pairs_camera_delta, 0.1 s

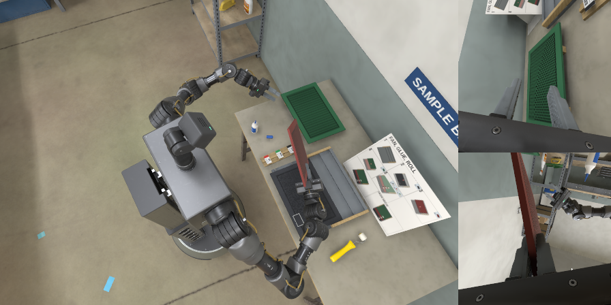R 349 65 1212, -9 -92 38, -90 24 36, 8. L 253 -305 1437, 87 45 19, -36 34 87, 40. Base. Camera 2161, -3 -38 -92

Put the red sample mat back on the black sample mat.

R: position x=-19 y=+22 z=-9 rotation rx=+0.6 ry=-17.0 rz=+13.5 grip=-7 | L: position x=+18 y=-11 z=+16 rotation rx=+0.1 ry=-6.8 rz=-5.9 | base forward=+0 left=+0 turn_left=+0.0
